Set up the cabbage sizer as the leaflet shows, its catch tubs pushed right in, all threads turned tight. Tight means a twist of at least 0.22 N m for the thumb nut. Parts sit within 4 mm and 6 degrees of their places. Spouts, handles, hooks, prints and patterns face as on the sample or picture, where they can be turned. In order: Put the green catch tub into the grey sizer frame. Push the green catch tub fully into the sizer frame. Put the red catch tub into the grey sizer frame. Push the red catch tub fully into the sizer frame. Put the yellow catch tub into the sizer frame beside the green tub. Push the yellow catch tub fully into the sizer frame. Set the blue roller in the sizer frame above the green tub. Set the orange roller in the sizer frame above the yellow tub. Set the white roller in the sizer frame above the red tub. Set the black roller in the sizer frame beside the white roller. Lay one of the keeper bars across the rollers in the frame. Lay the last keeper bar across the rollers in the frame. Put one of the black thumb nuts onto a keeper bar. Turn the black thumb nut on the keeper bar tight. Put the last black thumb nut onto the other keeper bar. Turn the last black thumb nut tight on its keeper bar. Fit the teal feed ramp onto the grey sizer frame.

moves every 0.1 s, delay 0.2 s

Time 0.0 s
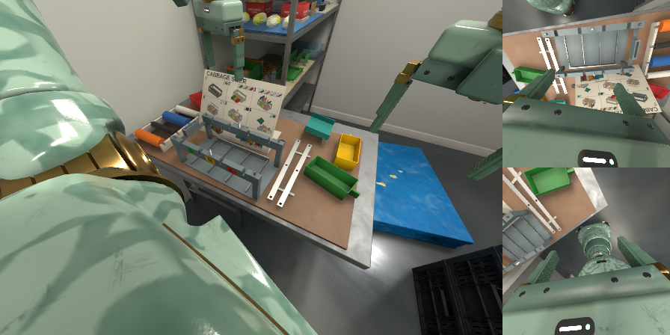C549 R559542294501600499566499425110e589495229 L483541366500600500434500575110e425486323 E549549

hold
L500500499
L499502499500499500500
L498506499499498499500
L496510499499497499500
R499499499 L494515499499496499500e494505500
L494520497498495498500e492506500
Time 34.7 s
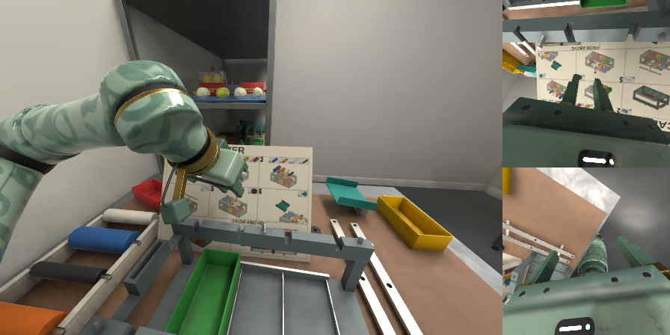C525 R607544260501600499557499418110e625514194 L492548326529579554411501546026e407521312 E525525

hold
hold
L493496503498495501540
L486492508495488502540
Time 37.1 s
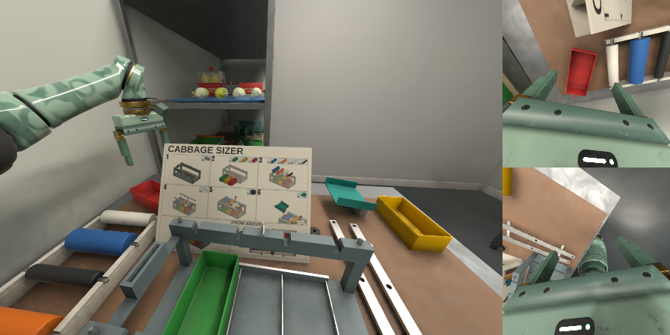C525 R607544260500600499557499418110e624514194 L420551371501600500448500415102e398520306 E525525

L468540522
L470538520
L476530517
L482522513
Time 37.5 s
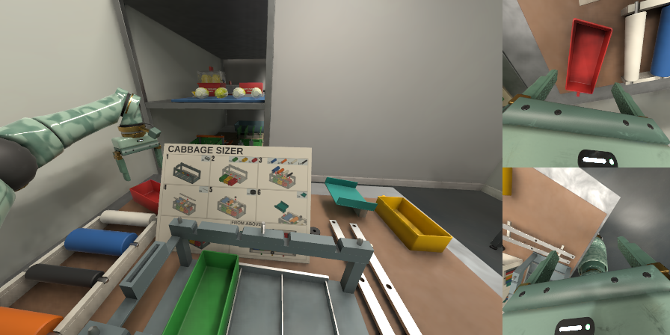C525 R607544260501600499557499418110e624514194 L407568381501600500448500415102e400528310 E525525

L489514508
L494508504
L496503502
hold
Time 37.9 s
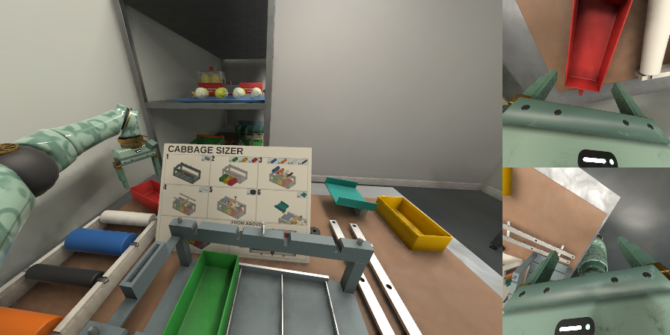C525 R607544260501600499557499418110e624514194 L402575385500600500448501415102e403531313 E525525

hold
hold
hold
L500505500501499500500
L501512500
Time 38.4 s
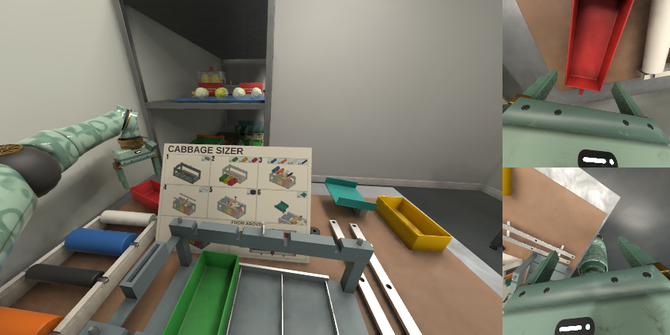C525 R607544260501600499557499418110e624514194 L401575385500600501448501415102e403531313 E525525

L500519500501499499500
L500522500
L500519499
L501514499
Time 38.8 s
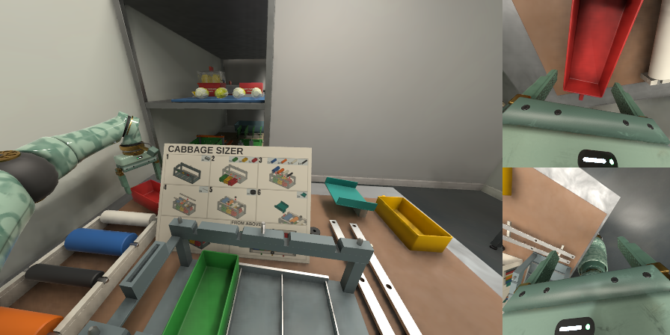C525 R607544260501600499557499418110e624514194 L401583385501600502449502414102e401535312 E525525

L500509500
L500505500
hold
hold
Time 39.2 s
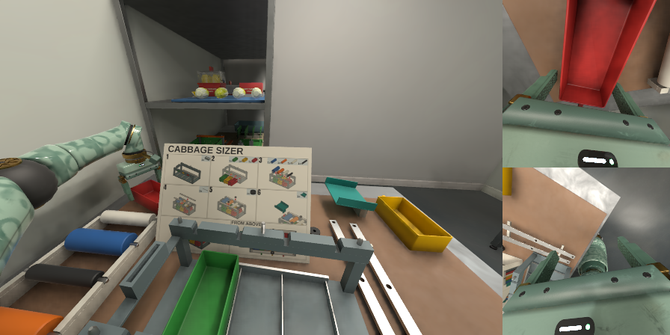C525 R607544260501600499557499418110e624514194 L402588385501600502449502414102e400537312 E525525

L500499499500500500477
hold
hold
L500500500500500500495
